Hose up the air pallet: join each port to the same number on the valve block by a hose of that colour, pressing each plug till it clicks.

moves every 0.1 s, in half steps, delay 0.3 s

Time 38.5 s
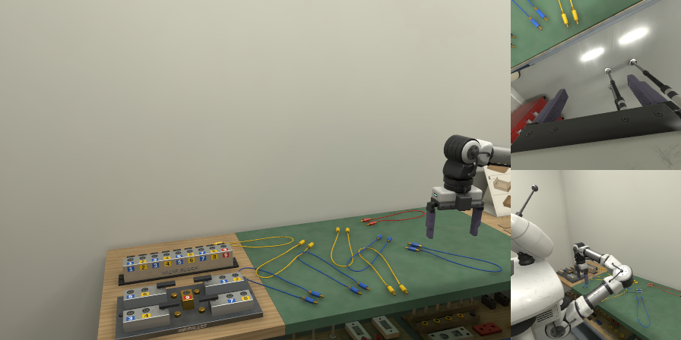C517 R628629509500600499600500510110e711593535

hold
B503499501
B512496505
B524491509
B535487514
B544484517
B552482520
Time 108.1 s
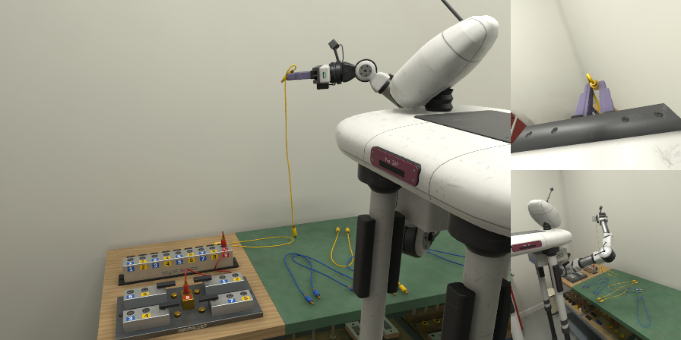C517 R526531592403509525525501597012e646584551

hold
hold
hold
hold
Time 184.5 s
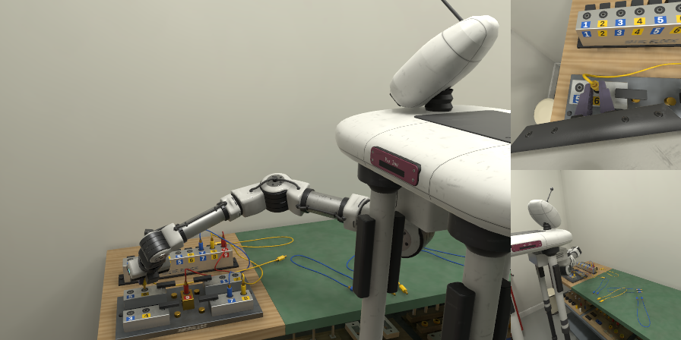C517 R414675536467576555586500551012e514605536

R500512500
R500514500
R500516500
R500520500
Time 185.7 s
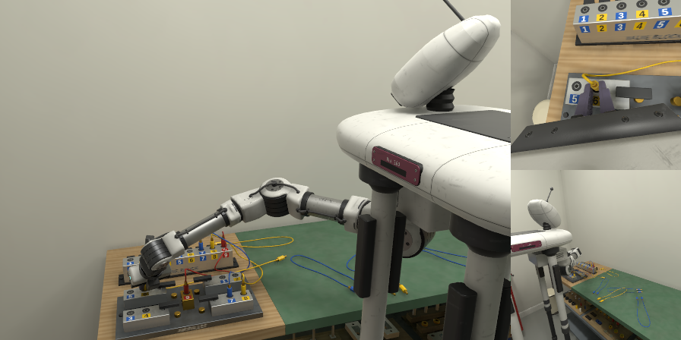C517 R414680536466575557586501551012e514609536

R500526500
R500520500
R500516500
R500510500
R500506500
R500502500e502490500
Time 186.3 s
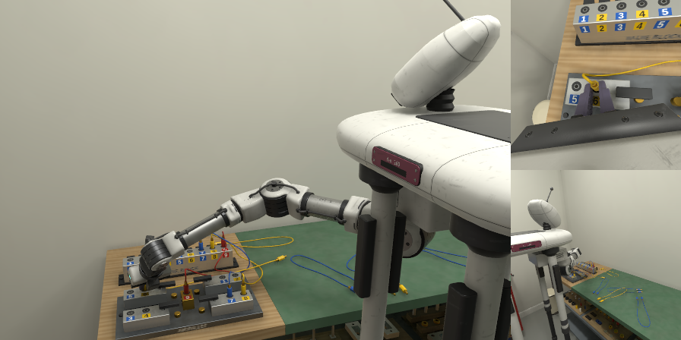C517 R414680536466575557586501551012e514609536

R500500500e502490500
hold
hold
hold
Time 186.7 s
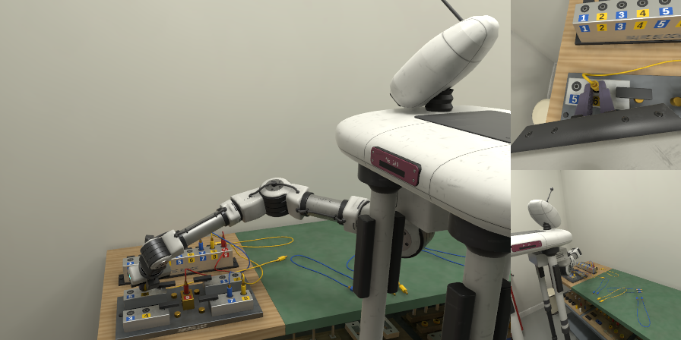C517 R414680536467576556586501551012e514608536

R500498498500500500513
hold
hold
hold
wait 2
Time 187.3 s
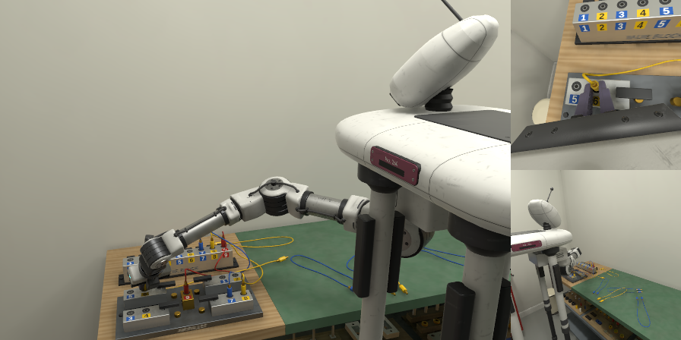C517 R414680536467576555586500551016e514608536

R504494496
R508484488
R511468480498498498500
R517452472494494496500
R519448475492490494500
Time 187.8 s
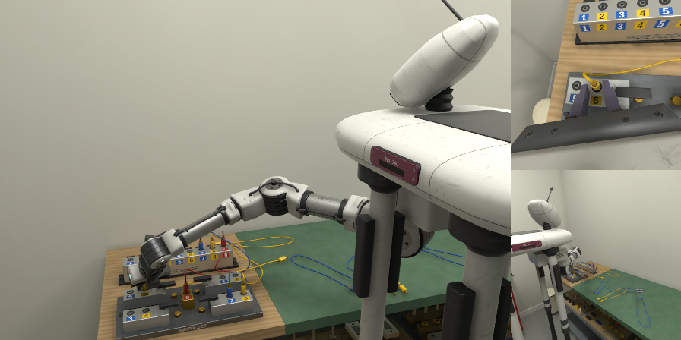C517 R415679536467576555586500551025e514607536

R522458487490486490500e527464525
R530470503486480488500
R543480521482476486500
R551490533480476483500
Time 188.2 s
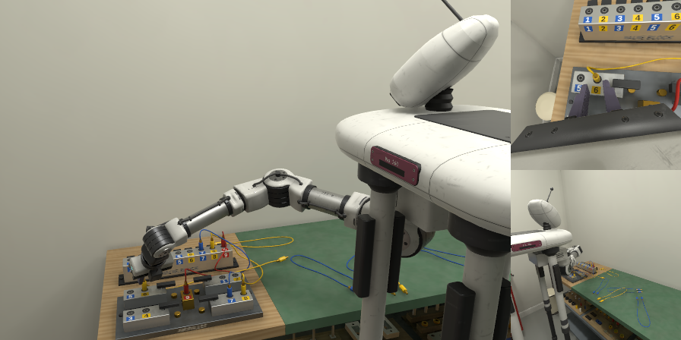C517 R418670530466579551584500555025e517602539

R553494537481474480500
R553498537481474480500e555500549
R553500537483474480500e551498541
R553500537485474480500e545504535
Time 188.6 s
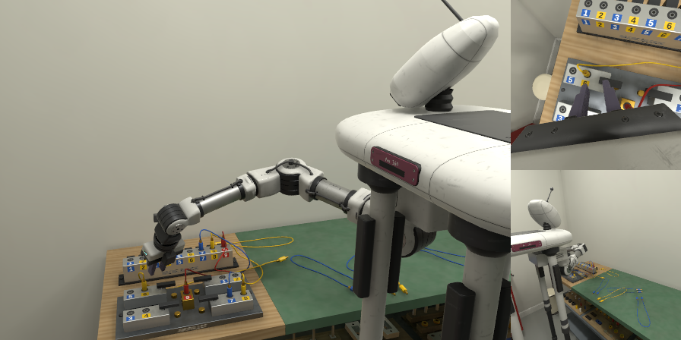C517 R427665534468588535573500568025e527597550

R553500539485474478500e539508529
R553502539485474476500e533510523
R553502539487474476500e529510519
R553504539489474476500e524508515
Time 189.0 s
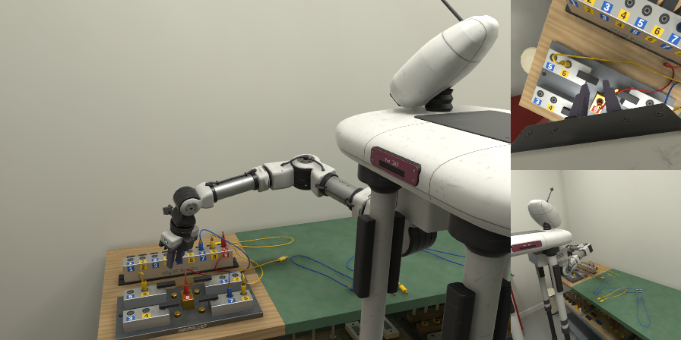C517 R438664542475595518558500581025e538598559

R551504537489474476500e514504510
R551504537491474476500
R553506537493474474500
R553508537493474474500
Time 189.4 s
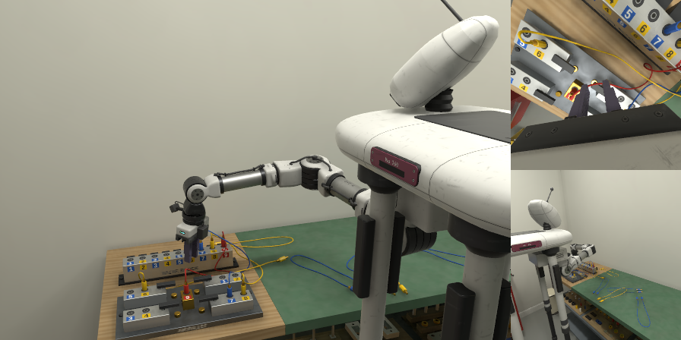C517 R450664550490599505540500592025e545600564

R553508539495474474500
R553508539497474474500
R551508537497474474500e496500498
R551510537499474474500e496498498
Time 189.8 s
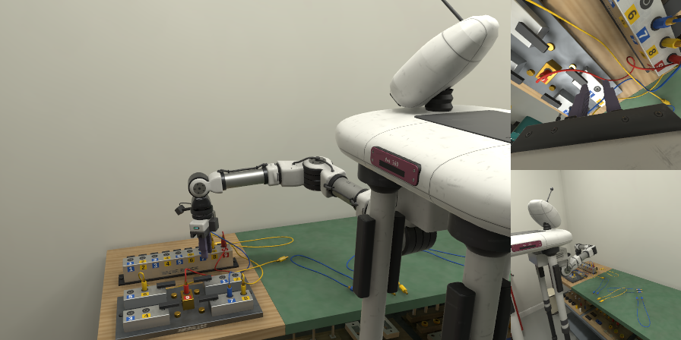C517 R463666559510599498519500598025e547602565

R551510537501474474500e498498498
R553512537501474474500e496496498
R551512537503474474500
R551512537505474474500e498492498
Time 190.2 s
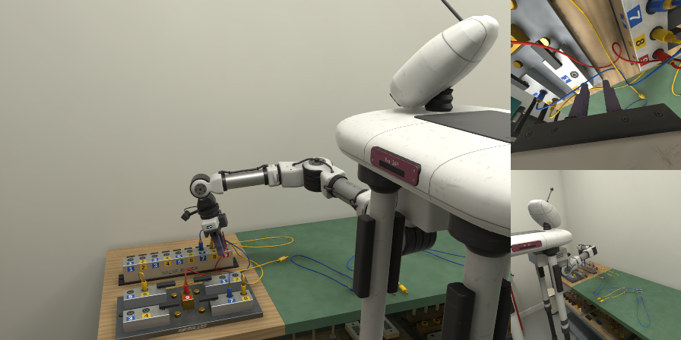C517 R474668567529596500499500600025e547602565

R551514537505474474500e496478494
R551514537507472474500e498482496
R549514535509472476500e504490500
R549516537509474476500
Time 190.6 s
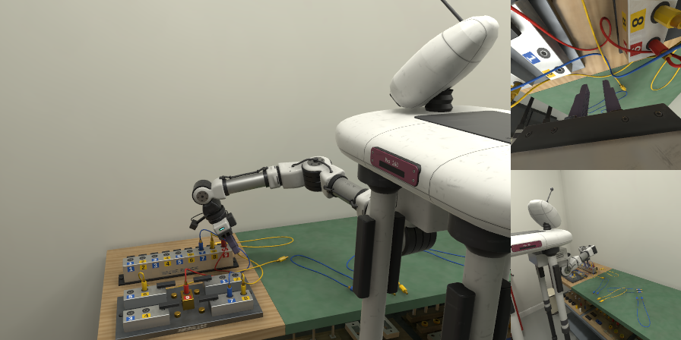C517 R486670575546588510479500598025e546599564

R551516537509474476500
R551520537511474478500
R551522537513474478500
R549526535512480482500e512498506
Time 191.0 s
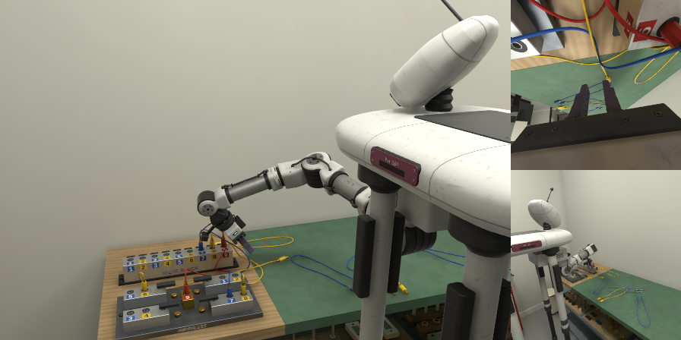C517 R495673582557579524461500592025e547598565

R545530531508488490500e514500508
R535528525504494496500
R522524515
R510514508
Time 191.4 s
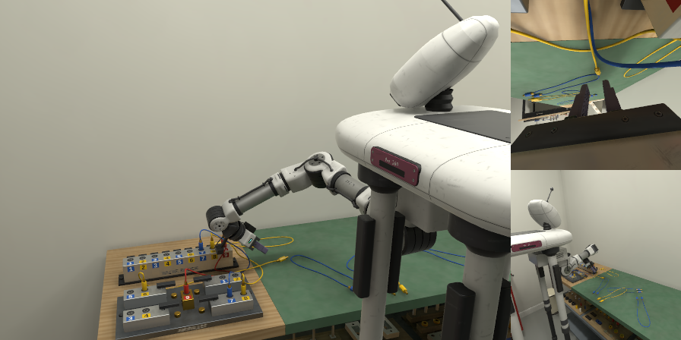C517 R506678590563566541445500584025e550598566

hold
hold
R500500500
hold
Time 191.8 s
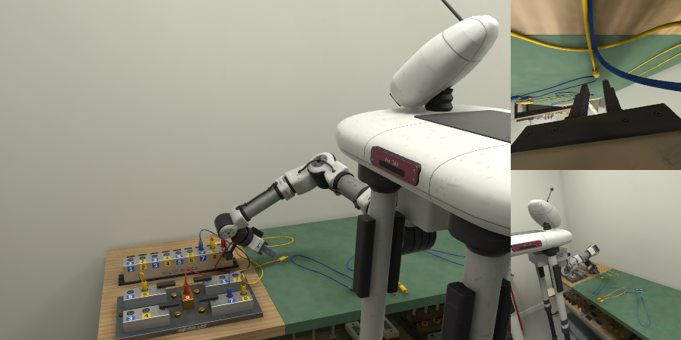C517 R512683594563564544443500582025e553600568

R506502504500500498500
R516506512
R529512521
R537520527500498500500
R537526525
R529530519e514512508
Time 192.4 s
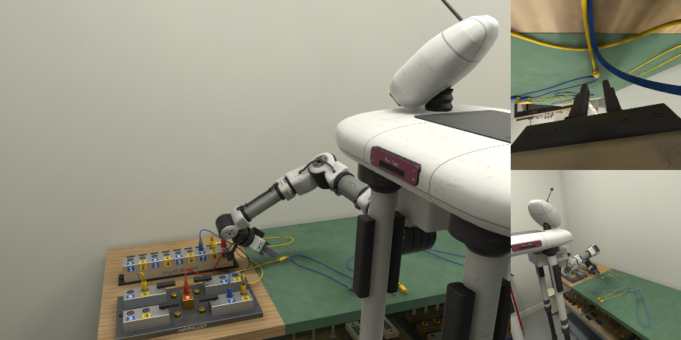C517 R514684596563564544443500582025e555600569

R518530514e506512504
R508522508e502512502
R504514504e498506500
R502508502e498504500
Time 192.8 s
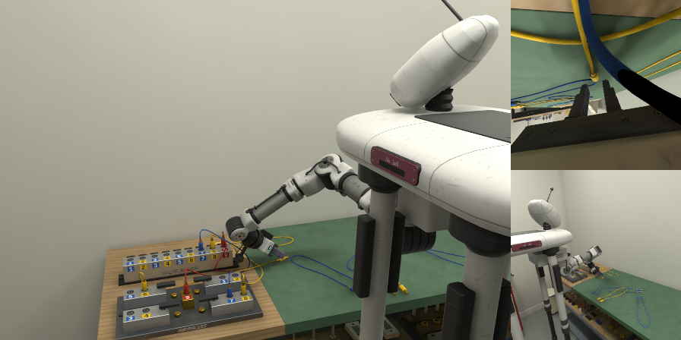C517 R521689600563564544442500582025e559602571

R500504500
hold
hold
R500500500500500500474
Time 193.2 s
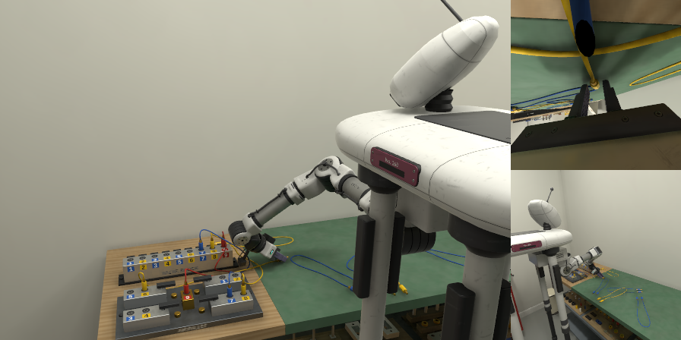C517 R522693601563564544442500582025e559603571

hold
hold
hold
hold
hold
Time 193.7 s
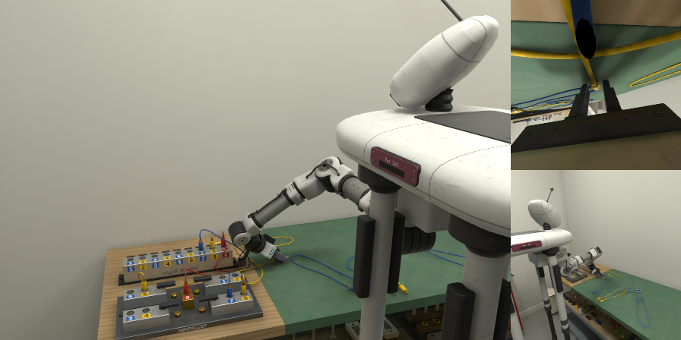C517 R522693601563564544442500582023e559604571

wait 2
R500484500
R498466498
R496448494496508504500
R496438492494516508500
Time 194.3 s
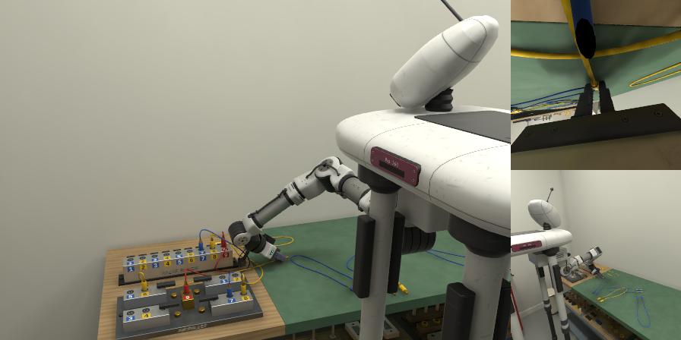C517 R522693601563564544442500582012e559604571

R496440494492524512500e520466499
R494448494490528516500e518470500
R494452494490530518500
R494454492492532518500
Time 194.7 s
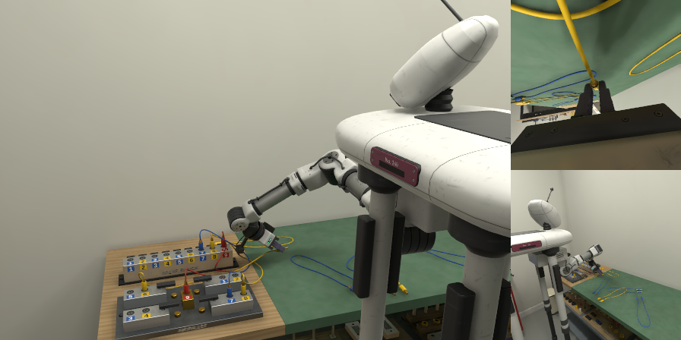C517 R521681600563568537449500586012e562598571

R492456490494532518500
R490458488494530518500
R486462484495530520500
R483464480497530520500e520482499
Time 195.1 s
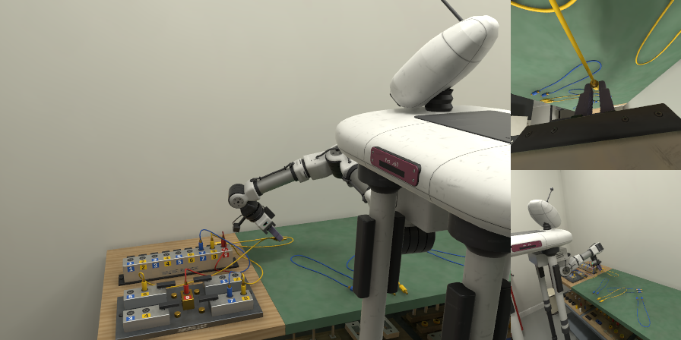C517 R519670598559579516473500596012e568592571

R479468477499530520500e516484500
R475474473499532520500e516488500
R471486469499532520500
R469494469501530520500
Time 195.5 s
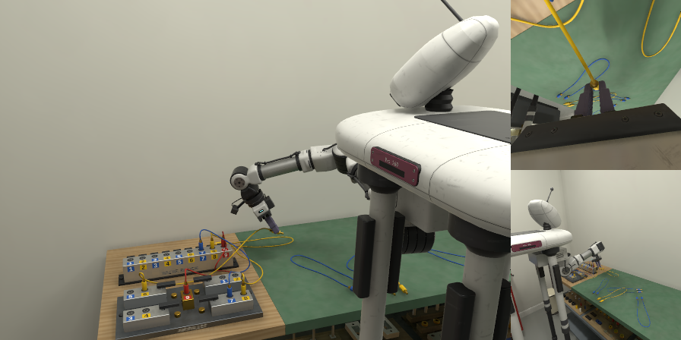C517 R516662595550587504493500600012e571590572

R467498469503530520500
R465500471505530520500
R461500475505530520500e510494500
R459500479505530520500
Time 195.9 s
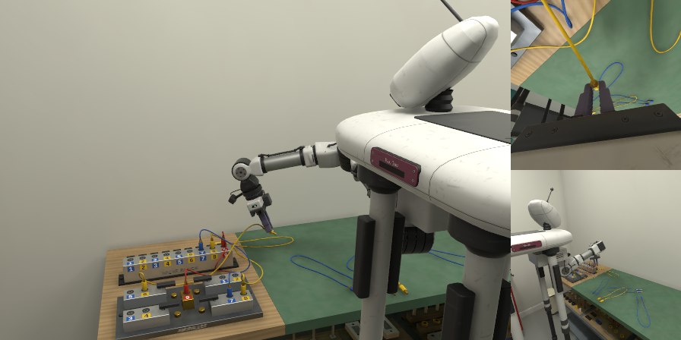C517 R510659588536593494516500599012e575588572

R457500481507530520500
R458500483509530520500
R458500485510530518500
R456500487510530518500e498488496
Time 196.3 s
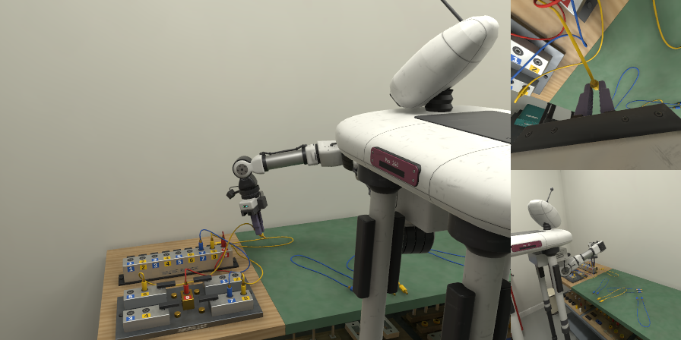C517 R501659583520598491538500592012e577587572

R454500487510530518500
R456498489512530516500
R456498491512530516500e490504500
R454500491514530516500e488512502
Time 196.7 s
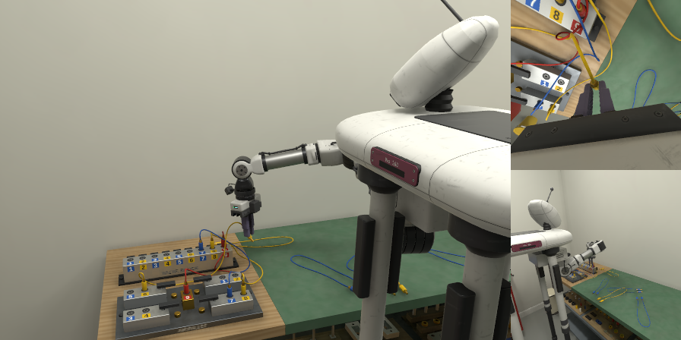C517 R492660580506600496559500581012e577586572

R454500493514530514500
R454500493516530514500
R454500493516530514500
R456498493516530512500e466498491
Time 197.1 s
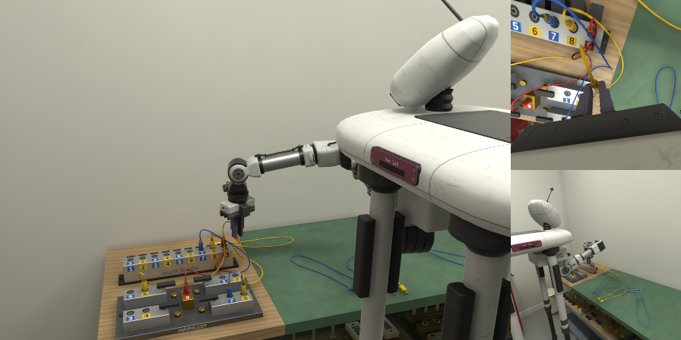C517 R482659578495600506576500565012e575587571

R454498495518532510500e462512493
R454500497518532508500e454510489
R454500499518530508500e445498481
R454500501520530507500e441492476
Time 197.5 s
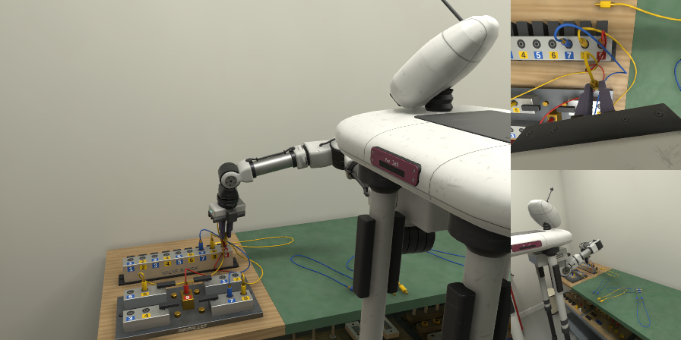C517 R472659576489597521589500546012e568586570

R454500503520530505500
R454500505520530503500
R456500509520530503500
R456500513520530503500
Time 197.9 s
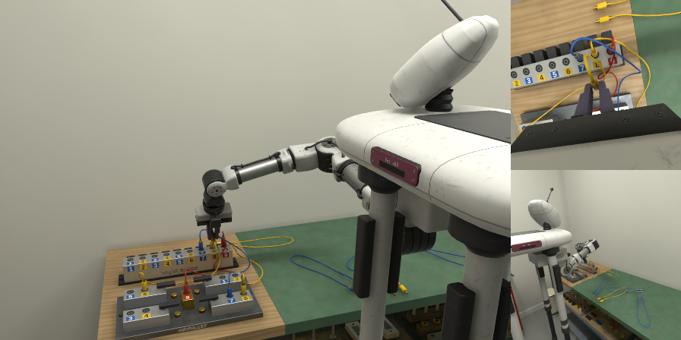C517 R461660577492592539598500521012e553586564

R458502517520530501500
R461502523520530499500e429520454
R461504531520530497500e429530448
R461508537518528498500e428542444
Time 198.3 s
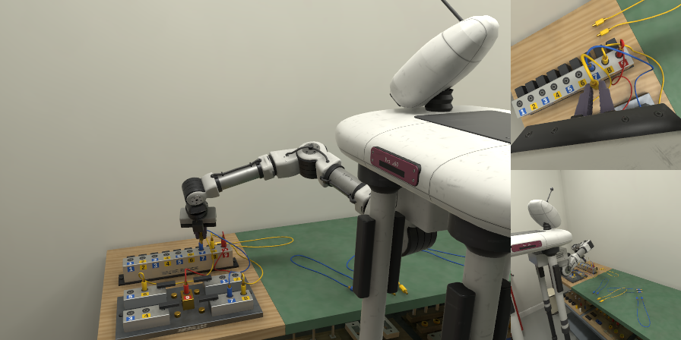C517 R452660579500586551600500501012e542588559

R467520535514520498500
R475528527510510500500
R486528514504504500500
R496522506
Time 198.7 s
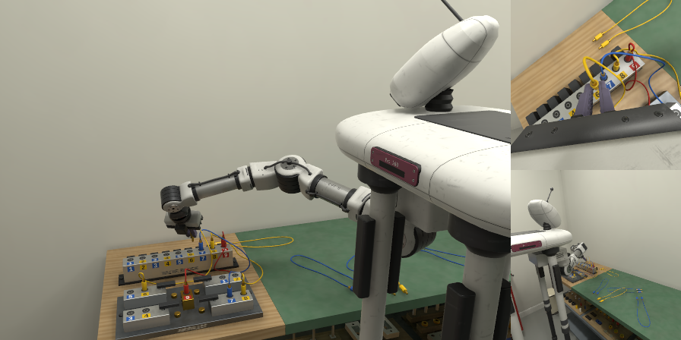C517 R443662586514578561598500479012e526596548

hold
hold
hold
R500504500
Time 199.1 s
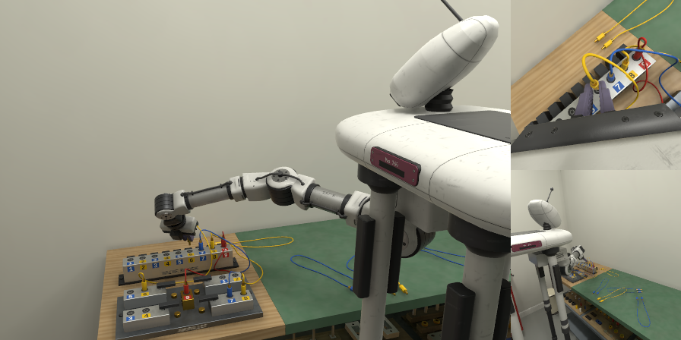C517 R441667589516576563597500476012e520603543

R500508500
R498510500
R498510500
R500510500
R500510500
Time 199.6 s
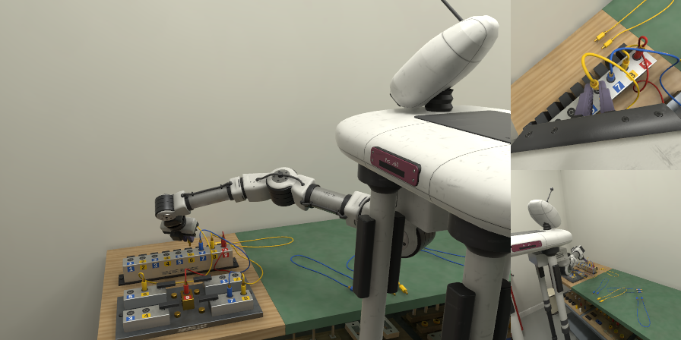C517 R441668589516577562597500476012e520604543

R498510500
R498510500
R500510500
R500510500
